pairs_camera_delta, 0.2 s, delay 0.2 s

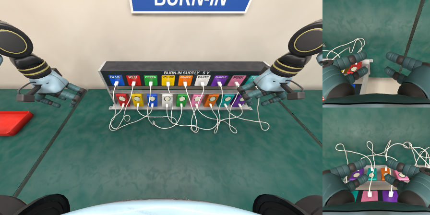R 347 -18 414, 0 64 77, -100 0 -1, 34, tips 19 -25 110, 19 25 109, -19 25 110, -19 -25 110. L -345 -12 409, 0 64 77, -100 0 -1, 34, tips 19 25 110, 19 -25 109, -19 -25 109, -19 25 110. Base. Head 0 50. Camera 518, 0 -64 -77

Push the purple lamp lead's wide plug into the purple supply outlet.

done
